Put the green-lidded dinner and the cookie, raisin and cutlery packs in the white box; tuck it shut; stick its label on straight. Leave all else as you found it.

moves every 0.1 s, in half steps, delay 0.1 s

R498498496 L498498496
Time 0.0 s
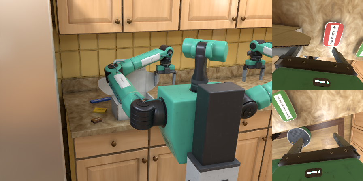C520 R683627658501600500597499524110e720586574 L547639667500600500597500525110e472606617

R498496496 L498496496
R498488496e500490504 L498490496e503492501
R498480496e500480504 L499480498e503484501
R498470496e500472504 L499472498e503474501
R498464496e498466505 L498464496e503468501
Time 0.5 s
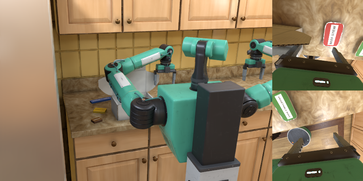C520 R683624658501600500597499524110e720583573 L547636667500600500597500525110e472603617

R499456498e497458504 L498456496e503460501
R498448496e497452504 L498448496e504456500
R498442496e497450504 L499444498e505452502
R498446496e497452504 L498448496e505454502
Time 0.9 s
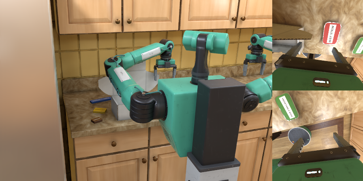C520 R683615658501600500597500524110e720573573 L547627667500600500597500525110e472594617

R499452498e498454505 L498452496e503456501
R499456498e500456504 L496456497e503458501
R499456498e500456504 L497456499e503458501
R498454496e499454503 L499456498e503458501
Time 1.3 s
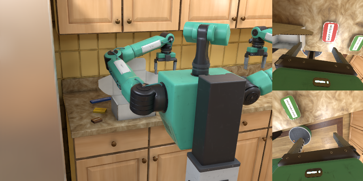C520 R683605658501600500597500524110e720564574 L547617667500600500597500525110e472584617

R498452496e497454504 L498452496e504456503
R498454496e499456503 L498456496e503458501
R498456496e500458504 L498458496e503460501
R498454496e499456503 L498456496e504458503
